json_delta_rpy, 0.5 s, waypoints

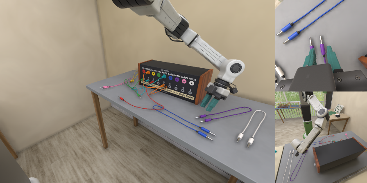R 679 -171 908, -35 24 -90, 56 83 0, 30. Base. Camera 29 -272 1289, 67 60 -45, 65 -76 -3

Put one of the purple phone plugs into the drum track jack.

{"arm": {"position": {"x": -0.3, "y": 2.3, "z": -49.3}, "rotation": {"roll": -0.1, "pitch": -0.7, "yaw": 0.0}}, "base": {"forward": 0.1, "left": -0.1, "turn_left": 0.0}}
